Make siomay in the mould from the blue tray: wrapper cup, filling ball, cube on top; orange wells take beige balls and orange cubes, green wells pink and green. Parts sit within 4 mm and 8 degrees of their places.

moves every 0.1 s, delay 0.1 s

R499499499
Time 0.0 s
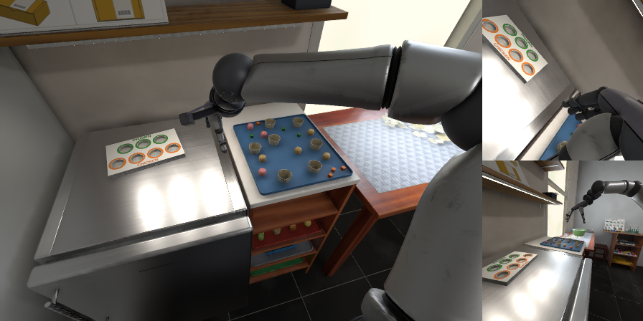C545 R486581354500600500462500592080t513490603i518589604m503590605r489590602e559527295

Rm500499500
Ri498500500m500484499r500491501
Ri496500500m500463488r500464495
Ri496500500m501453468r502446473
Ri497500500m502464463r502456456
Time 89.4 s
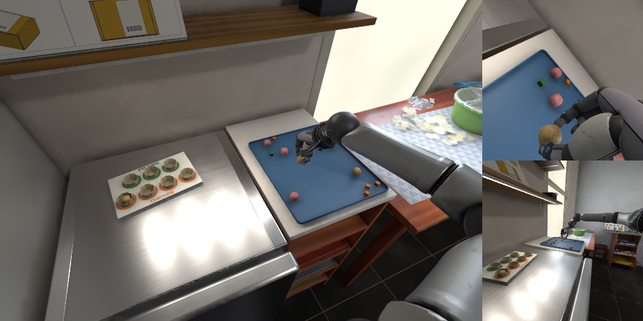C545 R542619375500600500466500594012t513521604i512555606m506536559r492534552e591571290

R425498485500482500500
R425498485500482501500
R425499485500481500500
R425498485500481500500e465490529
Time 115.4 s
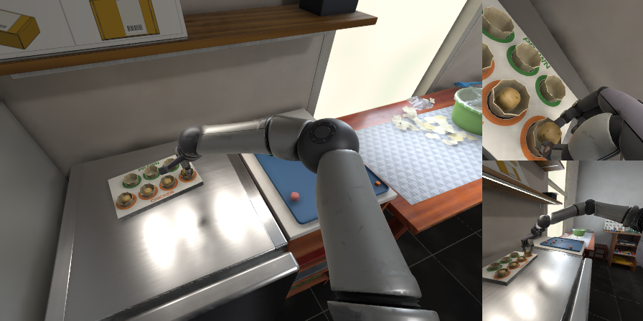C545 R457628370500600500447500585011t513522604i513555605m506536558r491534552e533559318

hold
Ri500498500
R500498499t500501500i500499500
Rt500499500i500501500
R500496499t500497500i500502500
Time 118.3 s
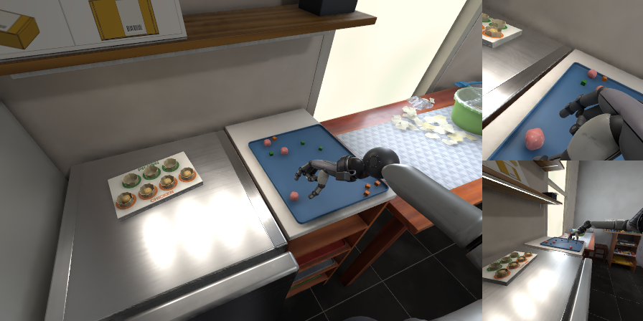C545 R544625352454587481462499592037t513505604i513573605m505536562r491534555e601583270

R492510498t500505500i500497500
R485519496t500513500i500489500
R483523495t500513500i500489500
R486520495t500511500i500489500
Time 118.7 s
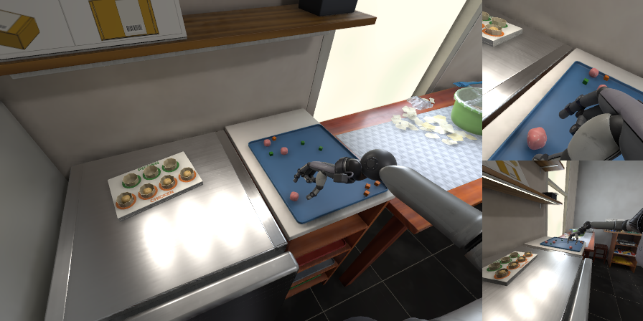C545 R542628351454587481462500592027t512512604i513567606m505536562r491534555e600583271

R492513497t500509500i500494500
R496506498t500504500i500494500
Rt500502500i500494500
Rt500499500i500498500
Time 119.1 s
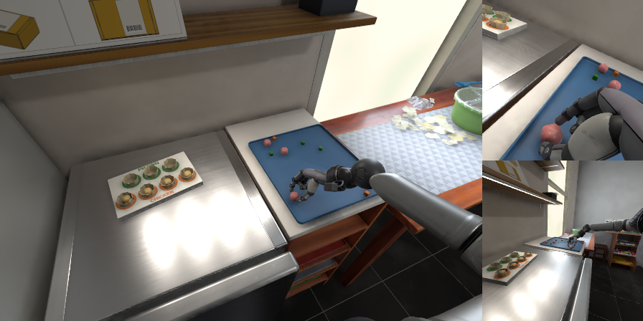C545 R539632351454587481462500592013t513521604i513559606m505536562r491534555e600583271

R499500499t500503499i500496499m500500498r500500499
Ri500497499r500500498
Rt500505499i500496499m500500498
Rm500500498r500500498
hold
Rm500501498r500500498
hold
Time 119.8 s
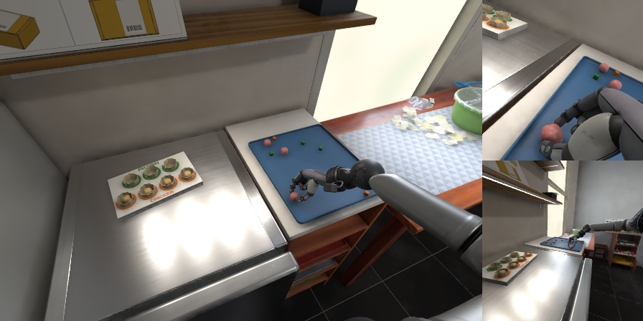C545 R539632350454587481462500592011t513522604i513556605m505537559r491534552e600583271

hold
hold
hold
R499500501
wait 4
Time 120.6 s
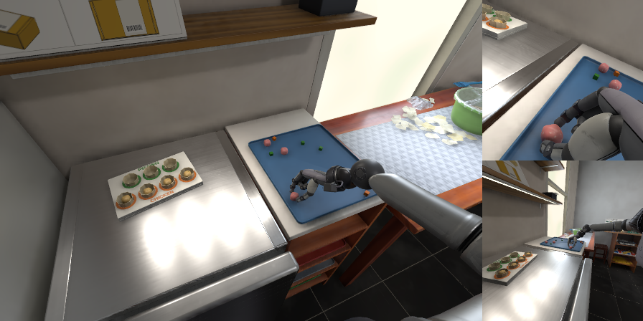C545 R539633351454587481462500592011t513523604i513556605m505537558r491534551e600583272

R498488500
R495476500500501500500
R481466501500503500500
R465463503500505500500
R448470505500507500500
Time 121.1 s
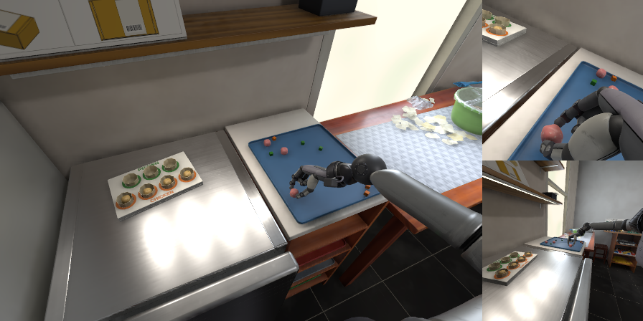C545 R537627351454587482463500593011t512523604i513556605m505537558r491534551e600582271

R436481507500508500500
R429490507500509500500
R427495507500510501500
R426496506500510501500
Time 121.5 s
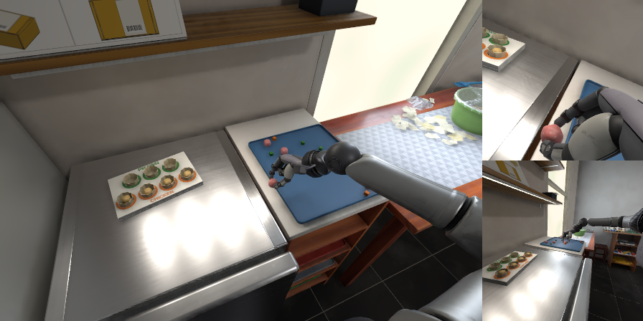C545 R517619354453587486472500596011t512523604i513556605m505537558r491534551e595574285

R425497506500510501500
R425497506500510501500
R425498506500510501500
R426497507500511501500
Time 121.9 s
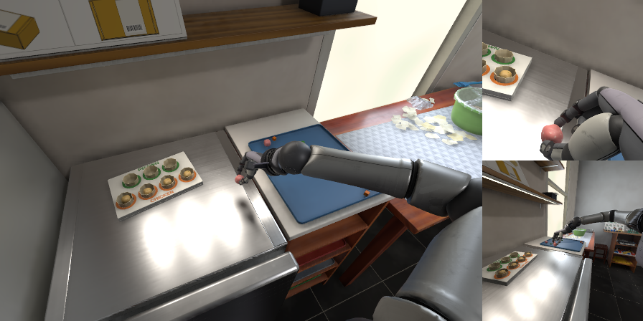C545 R496619356452587490481500598011t512523604i513556605m505537558r491534551e585567298

R426497506500511501500
R426497506501511501500
R425497506501511501500e431496530
R425497506501510501500
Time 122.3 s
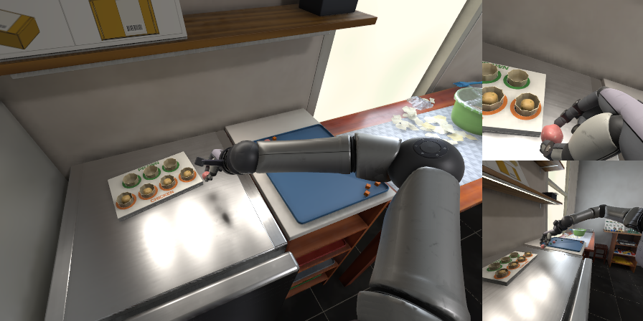C545 R470618359451587497494500600011t512523604i513556605m505537558r491534551e559560314

R425497506500510501500
R426497505500510500500
R426497505500510500500
R426498505501510500500
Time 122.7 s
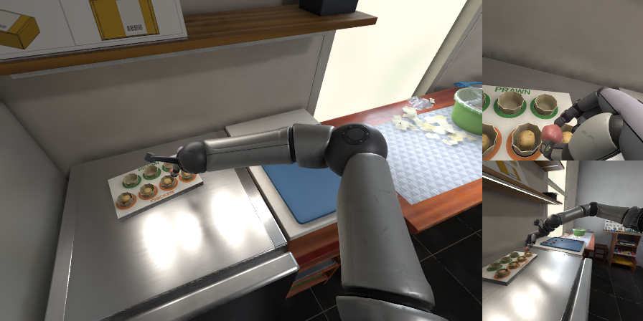C545 R450618361450587501503500600011t512523604i513556605m505537558r491534551e541560318

R427500505501510501500e420514492
R432510504501510501500e423521486
R441520504500508500500e429529482
R459527502500505500500
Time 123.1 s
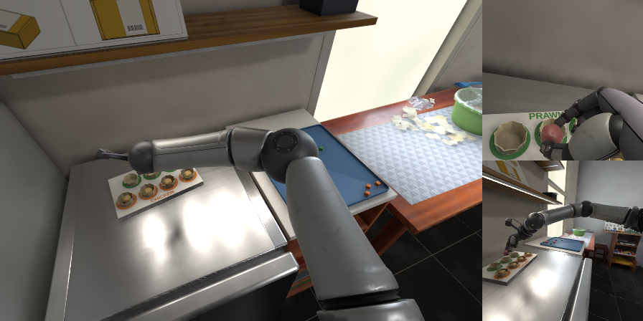C545 R424619364451587508516500599011t512523604i513556605m505537558r491534551e510566315

R477529501
R491521500
R498512500
hold
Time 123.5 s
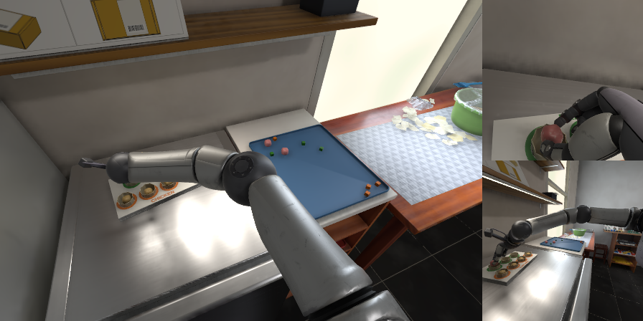C545 R417627364451587509519501598011t512523604i513556605m505537558r491534551e503571312

hold
hold
hold
hold
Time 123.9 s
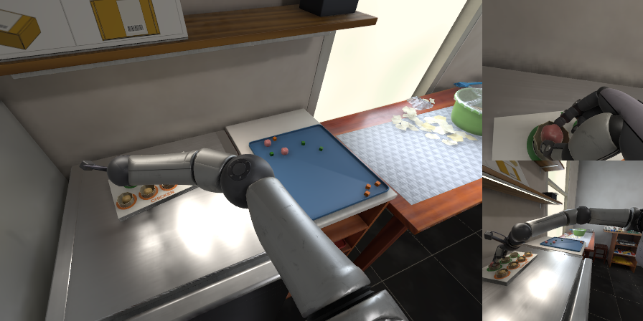C545 R416628365451587509519500598011t512523604i513556605m505537558r491534551e503572312

R501499499
hold
R501499498
hold
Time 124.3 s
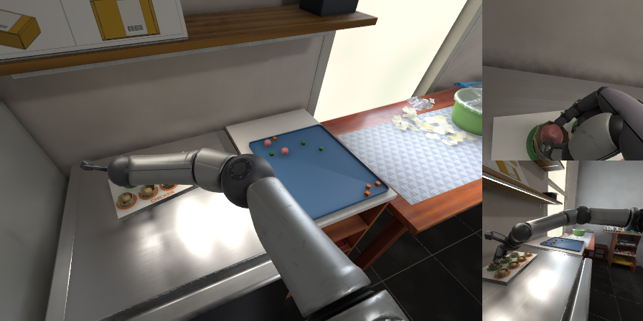C545 R416628365451587509519500598011t513523604i513556605m505537558r491534551e503572312

hold
hold
Rt500502500
R500498499t500501500i500499500
Rt500499500i500501500
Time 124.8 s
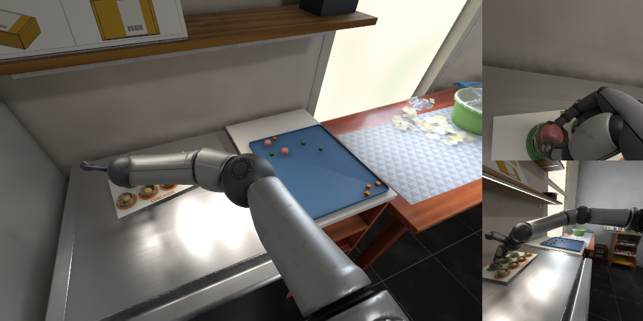C545 R417628364451587509519500598011t513523604i513556605m505537558r491534551e503572312

R501497499t500498500i500502500
R502489500500501500500t500496500i500504500
R507480502t500495500i500505500
R522475508500502499500t500487500i500512500m500500502r500500502
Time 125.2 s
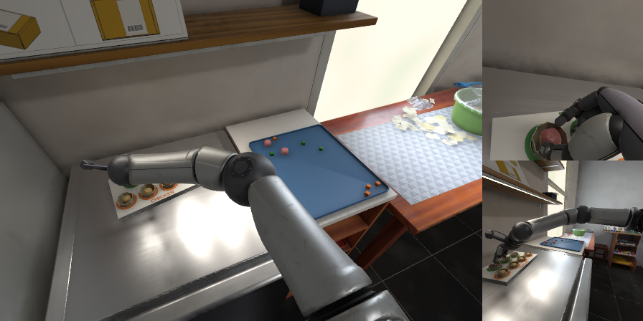C545 R417626365451587509519500598016t512520604i513560605m505537558r491534551e504570313

R538477514500504498500t500486500i500514500r500500503e532483512
R553484520500506496500t500488500m500500503e542485513
R560491523499507496500r500500502e545488512
R564496525499507495500m500500502e545490510
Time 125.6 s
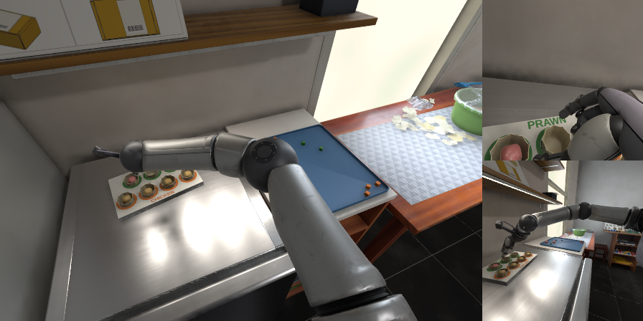C545 R431620370454588512525500597037t512506604i513573605m505537561r491534554e515565317

R565499525498507495500e544493508
R565500525498507495500e542495506
R565501524498507495500e543496503
R565500524499507496500
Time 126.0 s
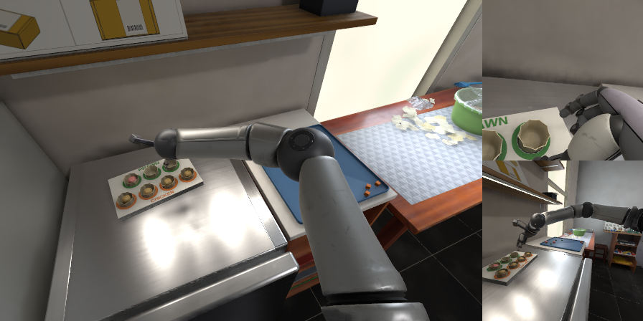C545 R450620378459590513531500595038t512505604i513574605m505537562r491534555e526563319

R565500524499507496500
R565500525498508495500
R564500525498508495500e534501497
R565500525498508495500
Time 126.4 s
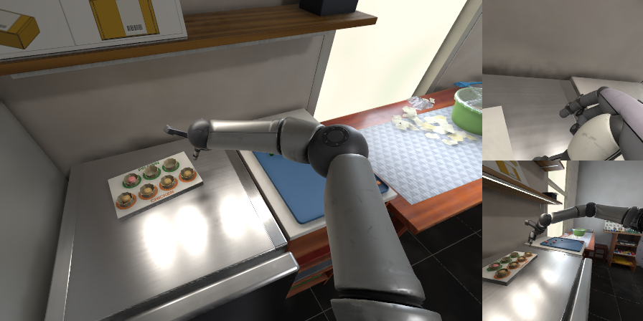C545 R473620387466593515540500592038t512505604i513574605m505537562r491534555e541562319

R565500525498508495500
R565500525498507496500
R564499525498507496500
R564500525498507496500
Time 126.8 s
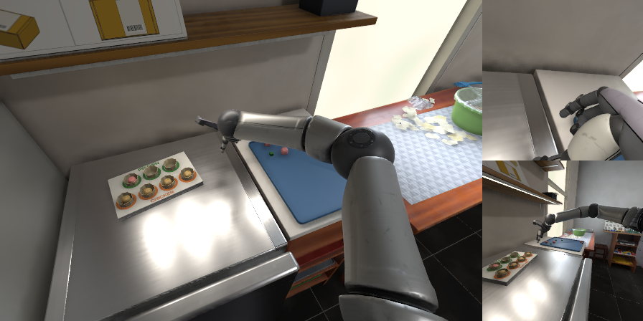C545 R492621395470594515546500589038t512505604i513574605m505537562r491534555e548562318

R564500525498507495500e518506496
R564501525498507495500e515508497
R562503524498507496500e512510498
R553505520
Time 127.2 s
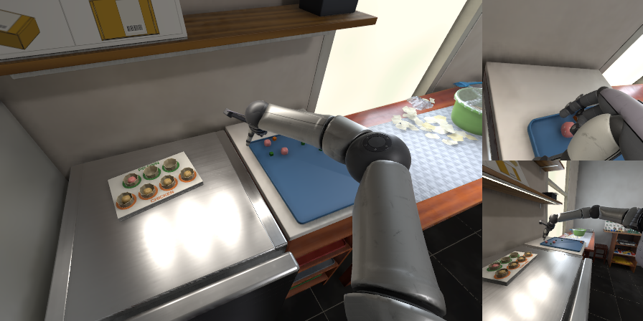C545 R515622404477596515554500584038t512505604i513574605m505537562r491534555e555565316

R542507515499504498500
R526505509
R513503504
hold
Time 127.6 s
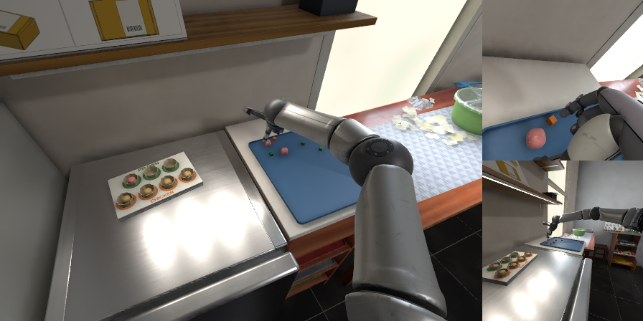C545 R525624408479597514556500583038t512505604i513574605m505537562r491534555e556566316

hold
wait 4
R498498498
hold
R498498499
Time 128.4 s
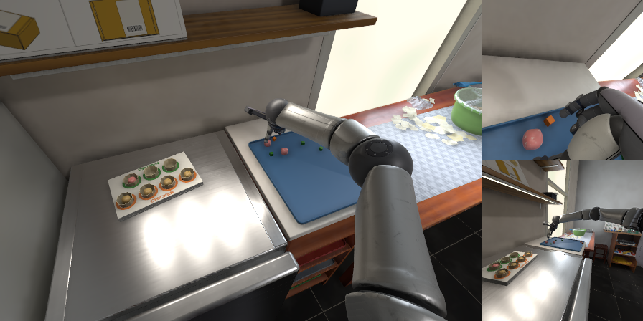C545 R526624408479597514557500582038t512505604i513574605m505537562r491534555e556567316

hold
hold
hold
R496510501t501506500i500496500
R494521503t501513500i500488500
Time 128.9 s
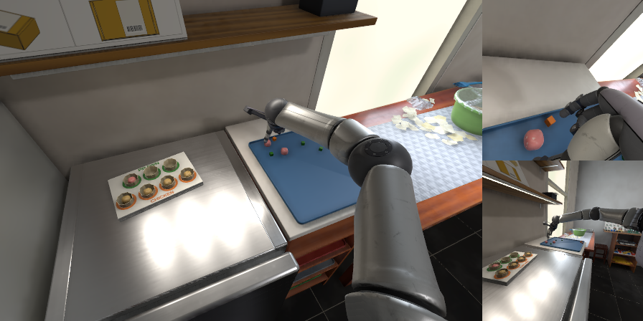C545 R526624408479597514557500582038t512505604i513574605m505537562r491534555e556567316

R493525503t500513500i500488500
R494522503t500511500i500488500
R496513501t500509500i500495500
Ri500495500
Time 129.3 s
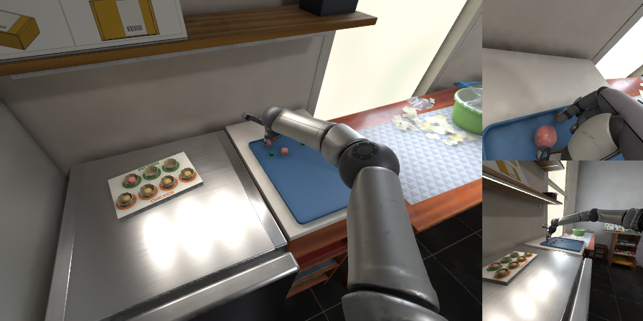C545 R524631410479597514557500582017t513519604i513560606m505537562r491534555e552570317

Rt500502500i500495500
R500500499t500499500i500498500
Rt500502499i500496499m500500499r500500499
Ri500498499m500500498r500500498
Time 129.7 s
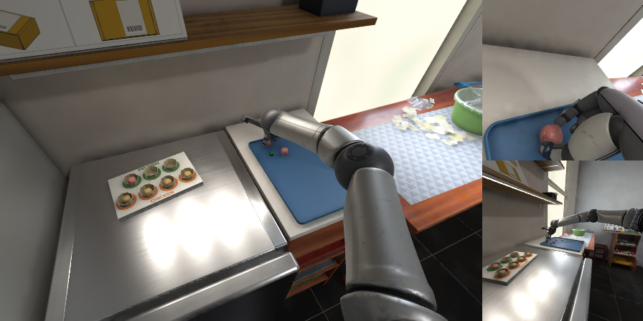C545 R524633410479597514557500582013t513521604i513557605m505537562r491534554e552571318

Rt500505499i500496499m500500497
Rr500500498
hold
Rt500503500m500500499
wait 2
R499487499
R495475497500499500500
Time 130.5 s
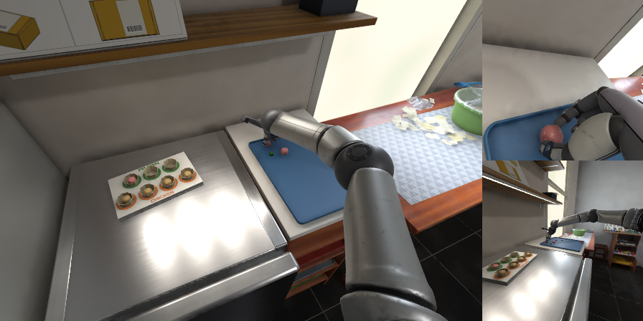C545 R524633410479597514557500582011t513522604i513556605m505537559r491534552e552571318

R482464492500498500500
R467462485500496500500e501483498
R451469479500495500500
R440480475500493500500
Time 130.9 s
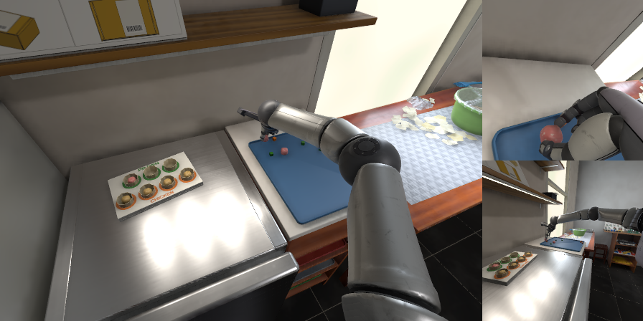C545 R519624408479597514555500584011t513522604i513556605m505537559r491534552e552566317

R434489473500492500500
R431494472500492500500
R431496472500492500500e473494503
R430496471500492500500t500504499e470497503
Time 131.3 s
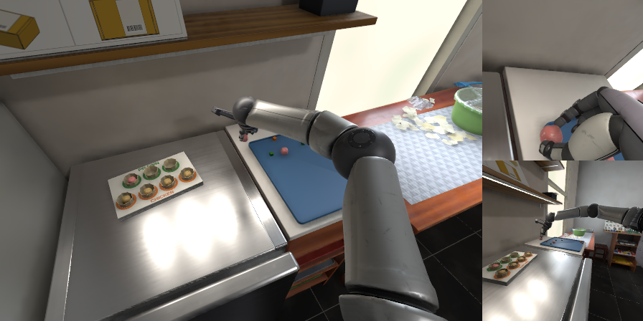C545 R500619400478597512548500588011t513522604i513556605m505537559r491534552e547562318

R431496471500492500500e467499503
R430497471500492500500e463500502
R430497471500492500500
R430497471500492501500
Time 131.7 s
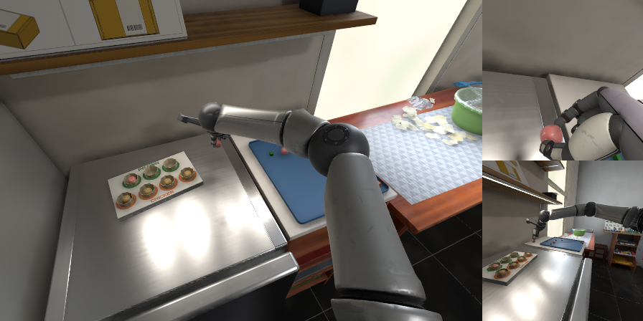C545 R478618392477597510540500591011t513523604i513556605m505537559r491534552e537561319

R431497471500492500500
R431497471500492500500e453504494
R431498471500492500500e452507491
R431500471500492501500e448510489
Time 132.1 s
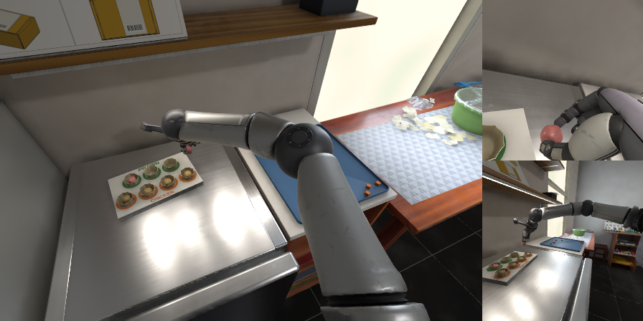C545 R456617383476597508532500595011t513523604i513556605m505537559r491534552e523561318

R436509473500493501500e449514486
R444519476501494500500e453519484
R461527483501496500500e465521487
R478529490e477520492
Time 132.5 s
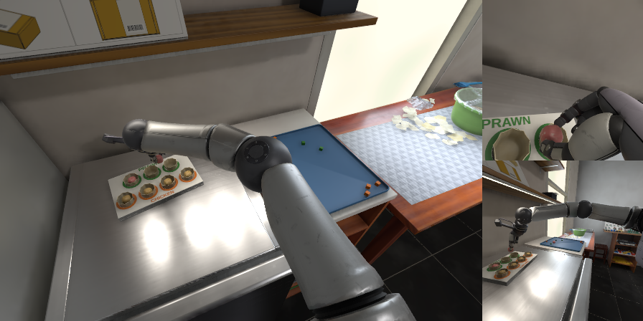C545 R433621374475597506524500597010t513523604i513556605m505537559r491534552e504567313

R491521495e490513496
Re495507499
hold
hold
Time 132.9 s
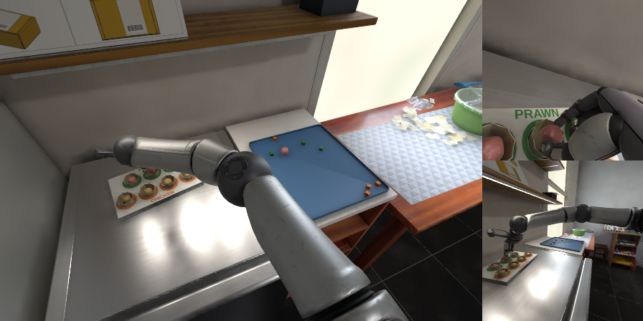C545 R429627372475597506523500597010t513523604i513556605m505537559r491534552e501570311

R500500499
hold
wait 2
R501499499
R501500500
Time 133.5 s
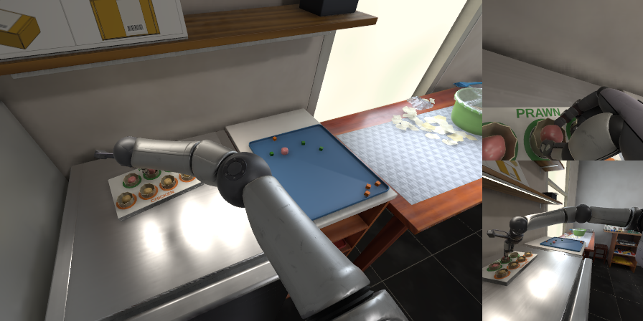C545 R429628372475597506523500597010t513523604i513556605m505537559r491534552e501570311

hold
hold
hold
hold
R500498498t500502500i500499500
